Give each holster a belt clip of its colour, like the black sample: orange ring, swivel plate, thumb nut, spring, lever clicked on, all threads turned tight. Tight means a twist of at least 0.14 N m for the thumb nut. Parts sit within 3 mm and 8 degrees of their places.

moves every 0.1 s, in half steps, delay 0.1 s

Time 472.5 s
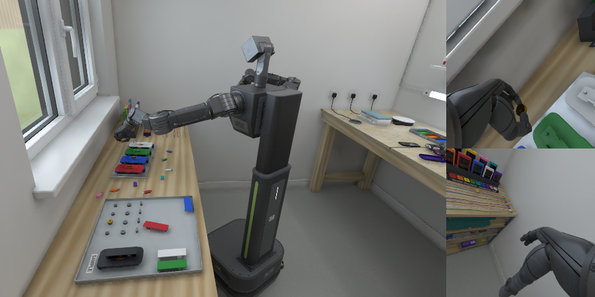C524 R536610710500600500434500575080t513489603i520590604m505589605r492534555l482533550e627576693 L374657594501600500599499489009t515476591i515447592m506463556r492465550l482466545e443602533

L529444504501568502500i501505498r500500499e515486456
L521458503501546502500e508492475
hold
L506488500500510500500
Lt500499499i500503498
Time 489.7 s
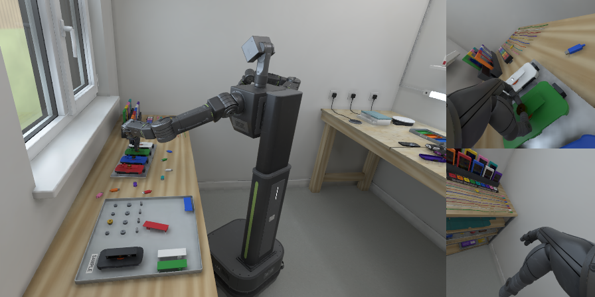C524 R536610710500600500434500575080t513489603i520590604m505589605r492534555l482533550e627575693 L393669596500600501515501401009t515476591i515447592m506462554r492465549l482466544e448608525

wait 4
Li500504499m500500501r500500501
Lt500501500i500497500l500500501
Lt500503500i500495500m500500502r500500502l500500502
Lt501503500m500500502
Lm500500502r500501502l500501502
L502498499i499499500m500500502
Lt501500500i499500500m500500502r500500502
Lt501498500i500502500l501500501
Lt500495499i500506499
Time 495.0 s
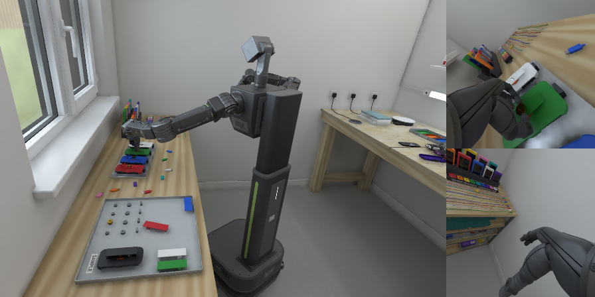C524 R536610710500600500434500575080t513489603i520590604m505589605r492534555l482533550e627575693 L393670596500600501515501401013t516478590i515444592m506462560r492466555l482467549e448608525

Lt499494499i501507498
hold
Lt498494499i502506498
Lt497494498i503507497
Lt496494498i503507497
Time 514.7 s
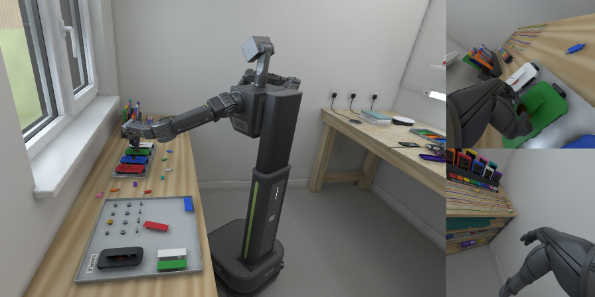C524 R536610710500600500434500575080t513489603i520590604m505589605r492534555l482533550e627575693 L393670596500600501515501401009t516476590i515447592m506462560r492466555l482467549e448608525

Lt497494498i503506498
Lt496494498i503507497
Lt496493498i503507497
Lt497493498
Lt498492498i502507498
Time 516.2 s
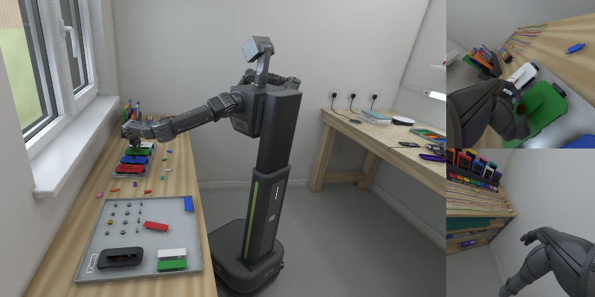C524 R536610710500600500434500575080t513489603i520590604m505589605r492534555l482533550e627575693 L393670596500600501515501401013t513479591i517443592m506462560r492466555l482467549e448608525

Lt501493498i500508498
Lt500493498i501508498
Lt498494499
Li502506498
Lt497494498
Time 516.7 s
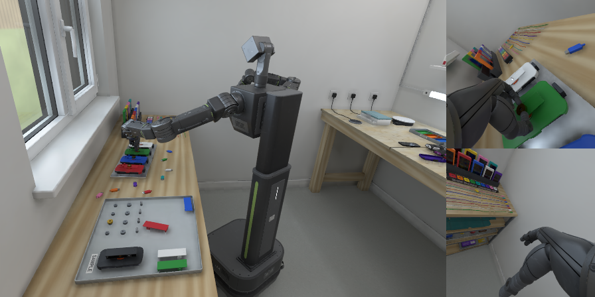C524 R536610710500600500434500575080t513489603i520590604m505589605r492534555l482533550e627575693 L393670596500600501515501401009t516476591i515447592m506462560r492466555l482467549e448608525

Lt497494498i503507498
Lt496493498
Lt496493498i503507498
Lt497492498
Lt498492498i501507498
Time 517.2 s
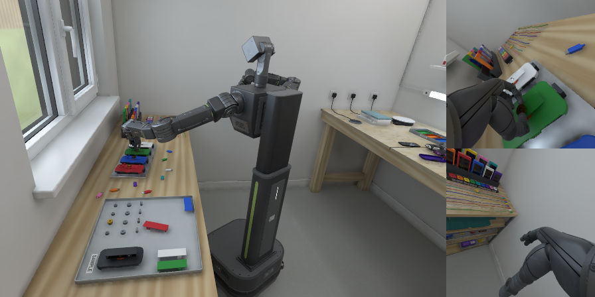C524 R536610710500600500434500575080t513489603i520590604m505589605r492534555l482533550e627575693 L393670596500600501515501401007t511475591i520449593m506462560r492466555l482467549e448608525

hold
Lt496501499i503499499
Lt496502499i504496499
Lt498503500i503495500
Lt503503500i498495500
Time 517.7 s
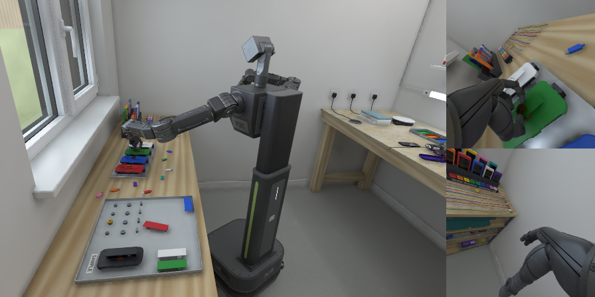C524 R536610710500600500434500575080t513489603i520590604m505589605r492534555l482533550e627576693 L393670596499600500515501401006t505474590i525449592m506462560r492466555l482467549e448608525

Lt508503500i493496500
Lt511503500i490497500
Lt508501500i492499500
Lt504498500i496503500
Lt501495499i499507499
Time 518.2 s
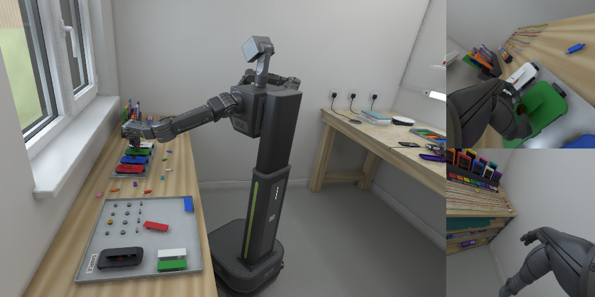C524 R536610710500600500434500575080t513489603i520590604m505589605r492534555l482533550e627575693 L393670596500600501515501401013t515479590i516443592m506462560r492466555l482467549e448608525

Lt500493498i501509498
Lt499494498
Lt498494499
Li502506497
Lt497494498i503506497
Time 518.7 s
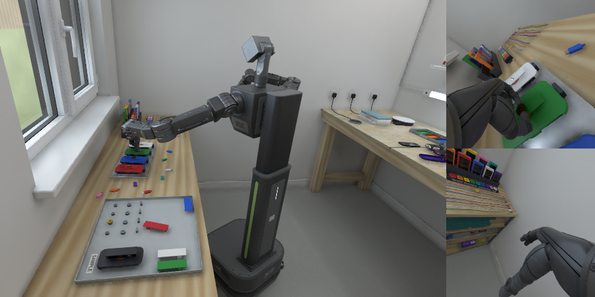C524 R536610710500600500434500575080t513489603i520590604m505589605r492534555l482533550e627575693 L393670596500600501515501401009t515476591i515447592m506462560r492466555l482467549e448608525

Lt496494498
Lt496493498i503507498
Lt497493498
Lt498493498i502507498
Lt499493498
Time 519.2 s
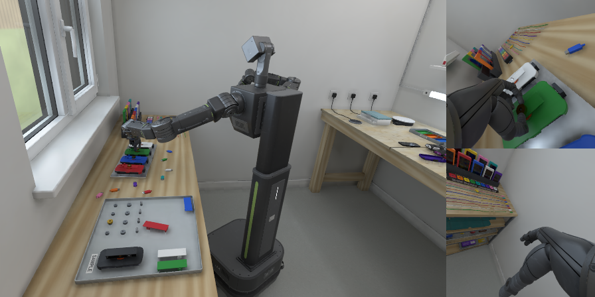C524 R536610710500600500434500575080t513489603i520590604m505589605r492534555l482533550e627575693 L393670596500600501515501401006t510474591i520449592m506462560r492466555l482467549e448608525

Lt497500500i503500500
Lt496502500i504497500
Lt496503500i503496500
Lt500503500i499496500
Lt506503500i494496500
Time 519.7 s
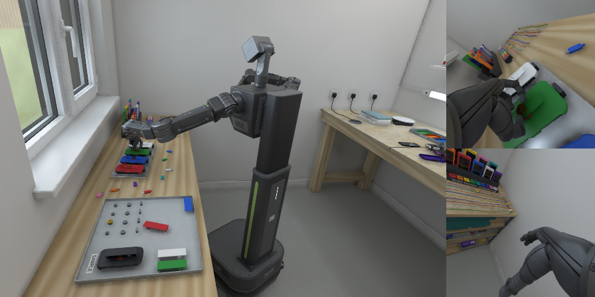C524 R536610710500600500434500575080t513489603i520590604m505589605r492534555l482533550e627576693 L393670596500600501515501401008t504475591i526448592m506462560r492466555l482467549e448608525

Lt510503500i490496500
Lt510502500i491498500
Lt506499499i495501499
Lt503496499i499506499
Lt501493498i501509498
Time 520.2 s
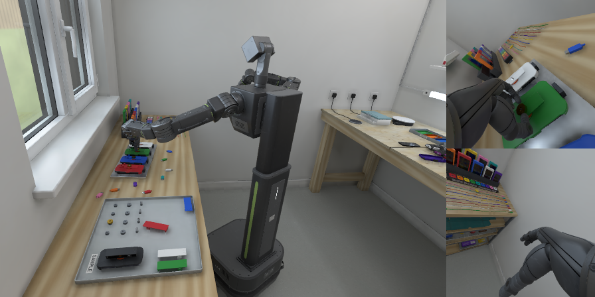C524 R536610710500600500434500575080t513489603i520590604m505589605r492534555l482533550e627575693 L393670596500600501515501401013t515479591i515443592m506462560r492466555l482467549e448608525

Lt499493498i501508498
Lt498494499
Li502506498
Lt497494498
Lt496494498i503507497
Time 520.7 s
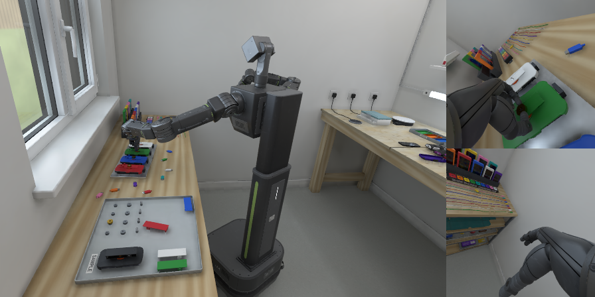C524 R536610710500600500434500575080t513489603i520590604m505589605r492534555l482533550e627575693 L393670596500600501515501401008t515476591i515447593m506462560r492466555l482467549e448608525

Lt496493498i503507497
Lt497493498i503507498
Lt497493498i502507498
Lt498493498
Lt497499500i502501500
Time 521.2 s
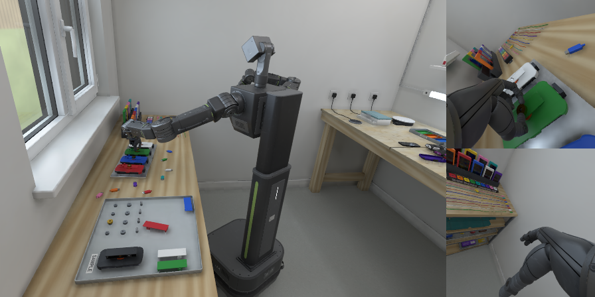C524 R536610710500600500434500575080t513489603i520590604m505589605r492534555l482533550e627575693 L393670596500600501515501401006t509474591i521449593m506462560r492466555l482467549e448608525

Lt497501500i503498500
Lt496503500i504496500
Lt499503500i502496500
Lt504503500i497496500
Lt509503500i492496500
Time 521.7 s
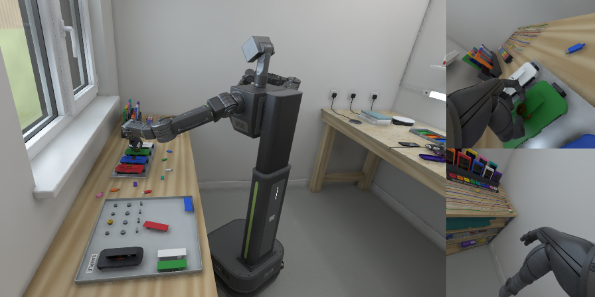C524 R536610710500600500434500575080t513489603i520590604m505589605r492534555l482533550e627576693 L393670596500600500515501401009t504476591i526447593m506462560r492466555l482467549e448608525

Lt511502500i490497500
Lt508500499i493500499
Lt504497499i497504499
Lt501494498i500508498
Lt500493498i501508498
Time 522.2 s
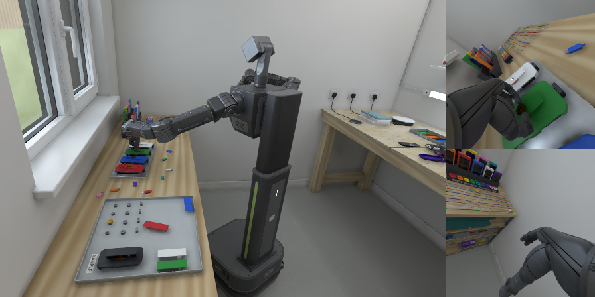C524 R536610710500600500434500575080t513489603i520590604m505589605r492534555l482533550e627575693 L393670596500600501515501401012t516478590i515444592m506462560r492466555l482467549e448608525

Lt498494499
Li501506498
Lt497494498i502506498
Lt496494498
Lt496494498i503507497
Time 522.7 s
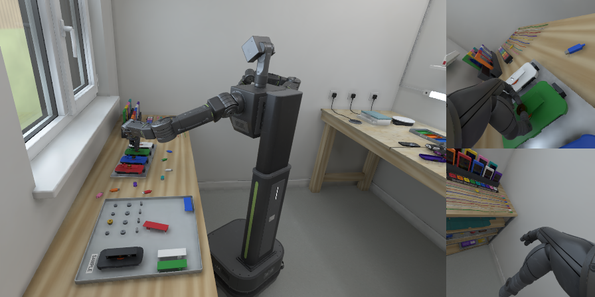C524 R536610710500600500434500575080t513489603i520590604m505589605r492534555l482533550e627575693 L393670596500600501515501401008t515475591i516447593m506462560r492466555l482467549e448608525

Lt496493498i503507497
Lt497493498i503507498
Lt497493498i501507498
Lt499493498
Lt497500500i503499500
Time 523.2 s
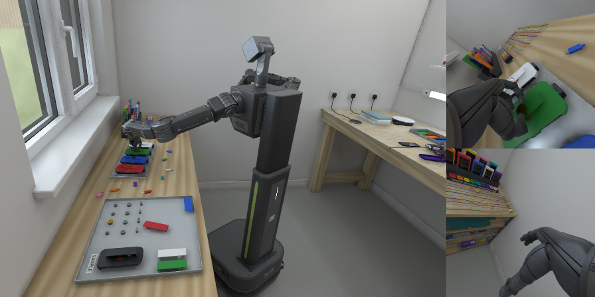C524 R536610710500600500434500575080t513489603i520590604m505589605r492534555l482533550e627575693 L393670596500600501515501401005t508474591i522450592m506462560r492466555l482467549e448608525

Lt496502500i504497500
Lt497503500i503496500
Lt501503500i498495500
Lt507503500i493495500
Lt510503500i490496500
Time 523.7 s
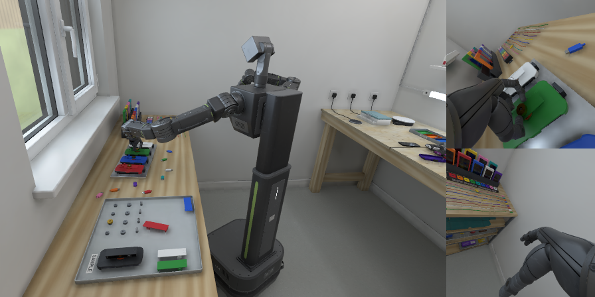C524 R536610710500600500434500575080t513489603i520590604m505589605r492534555l482533550e627576693 L393670596500600501515501401009t505476591i525446592m506462560r492466555l482467549e448608525

Lt509502500i492499500
Lt506499499i496503499
Lt502495499i499507499
Lt500493498i500509498
Lt498494498i501507498
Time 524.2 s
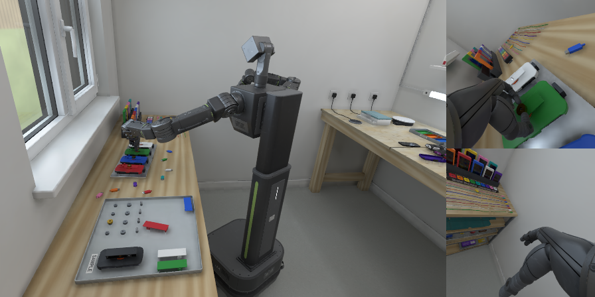C524 R536610710500600500434500575080t513489603i520590604m505589605r492534555l482533550e627575693 L393670596500600501515501401010t516477590i515446592m506462560r492466555l482467549e448608525

Lt498494499
Li502506498
Lt497494498i503506498
Lt496494498
Lt496493498i503507497
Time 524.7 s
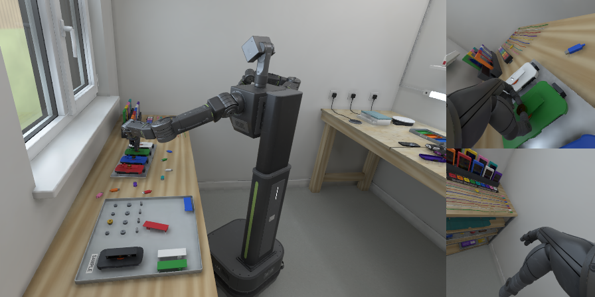C524 R536610710500600500434500575080t513489603i520590604m505589605r492534555l482533550e627575693 L393670596500600500515501401008t514476591i516447593m506462560r492466555l482467549e448608525

Lt497493498
Lt497492498i502507498
hold
Lt497499500i503501500
Lt496502500i503498500
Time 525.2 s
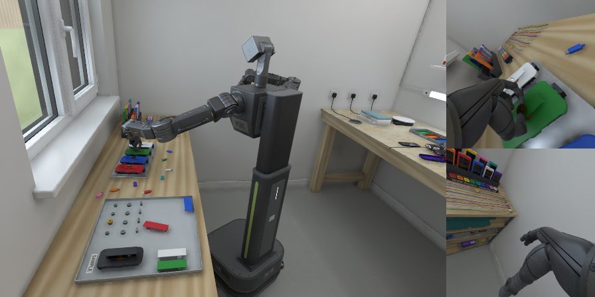C524 R536610710500600500434500575080t513489603i520590604m505589605r492534555l482533550e627575693 L393670596499600501515501401005t508474591i522450593m506462560r492466555l482467549e448608525

Li504496500
Lt500503500i501495500
Lt505503500i496495500
Lt509503500i491496500
Lt510502500i490498500
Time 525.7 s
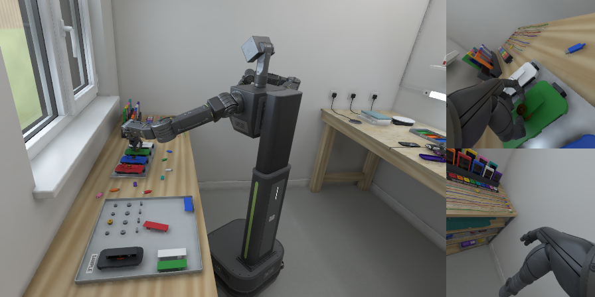C524 R536610710500600500434500575080t513489603i520590604m505589605r492534555l482533550e627576693 L393670596500600501515501401011t506477591i524445593m506462560r492466555l482467549e448608525

Lt507500499i493501499
Lt503497499i497505499
Lt501494498i501508498
Lt500493498i501508498
Lt499494499
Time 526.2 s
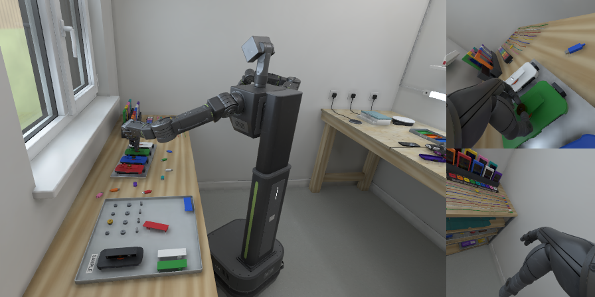C524 R536610710500600500434500575080t513489603i520590604m505589605r492534555l482533550e627575693 L393670596500600501515501401009t516476590i515447592m506462560r492466555l482467549e448608525

Lt498494498i502506498
Lt497494498
Lt496494498i503507498
Li503507497
L502500499t497493498i503507498
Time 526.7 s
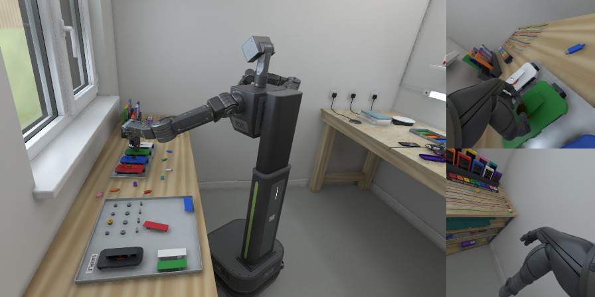C524 R536610710500600500434500575080t513489603i520590604m505589605r492534555l482533550e627575693 L393670596500600501515501401008t512476591i518448593m506462560r492466555l482467549e448608525

Lt497492498
Li501507498
hold
Lt497501500i503499500
Lt496503500i504496500
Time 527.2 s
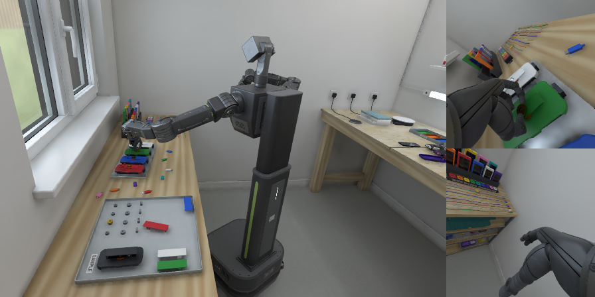C524 R536610710500600500434500575080t513489603i520590604m505589605r492534555l482533550e627575693 L393670596499600501515501401004t507473591i523451593m506462560r492466555l482467549e448608525

Lt497503500i502495500
Lt503503500i498495500
Lt508503500i492496500
Lt511503500i490497500
Lt508501499i492499499
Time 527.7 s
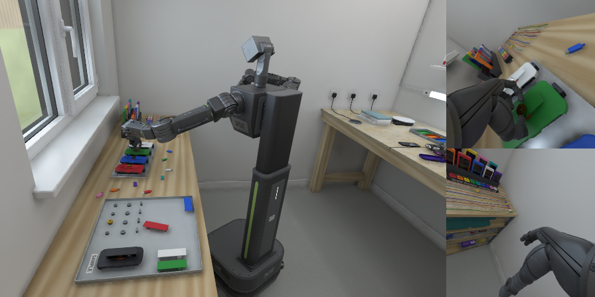C524 R536610710500600500434500575080t513489603i520590604m505589605r492534555l482533550e627576693 L393670596500600501515501401012t510478591i520444593m506462560r492466555l482467549e448608525

Lt504498499i496503499
Lt501495499i499507499
Lt500493499i501509499
Lt499494499i501507498
hold
Lt498494498i502506497
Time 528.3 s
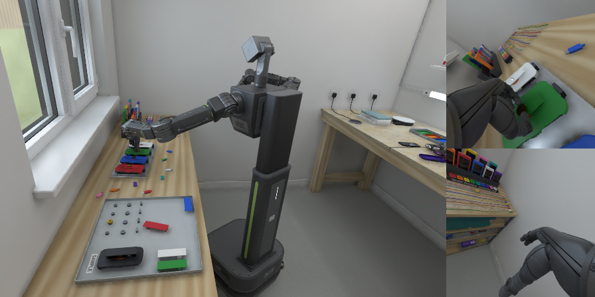C524 R536610710500600500434500575080t513489603i520590604m505589605r492534555l482533550e627575693 L393670596500600501515501401009t516476591i515447593m506462560r492466555l482467549e448608525

Lt497494498i503506497
Lt496493498i504507497
Lt496493498i503507497
Lt497493498i502507498
Lt498493498i501507498
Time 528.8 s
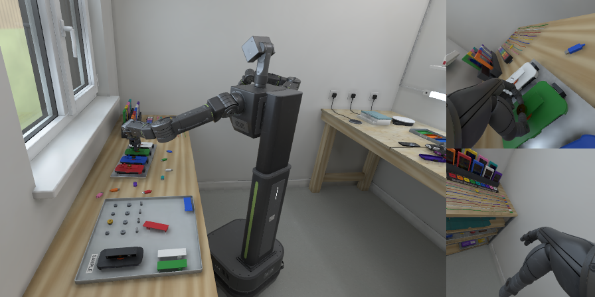C524 R536610710500600500434500575080t513489603i520590604m505589605r492534555l482533550e627576693 L393670596500600500515501401007t511475591i519449592m506462560r492466555l482467549e448608525

Lt499493498
Lt497499500i503500500
Lt496502500i504497500
Li504496500
Lt501503500i500495500
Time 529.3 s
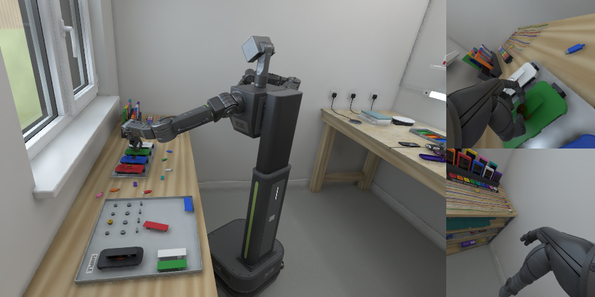C524 R536610710500600500434500575080t513489603i520590604m505589605r492534555l482533550e627576693 L393670596499600500515501401006t506474591i524450593m506462560r492466555l482467549e448608525

Lt506503500i494495500
Lt510503500i490496500
Lt510502500i491498500
Lt506499499i495502499
Lt502496499i498506499
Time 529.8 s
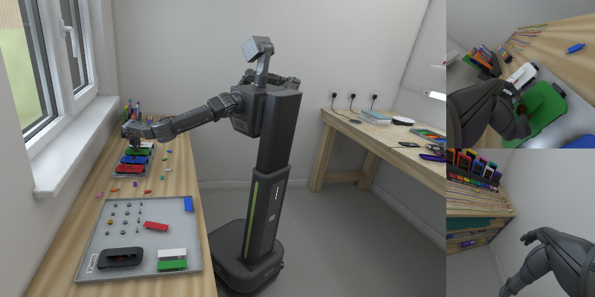C524 R536610710500600500434500575080t513489603i520590604m505589605r492534555l482533550e627575693 L393670596500600501515501401013t514478591i517443593m506462560r492466555l482467549e448608525

Lt500493498i500509498
Lt499494499i501508498
hold
Lt498494499i502506498
Lt497494498i503506497
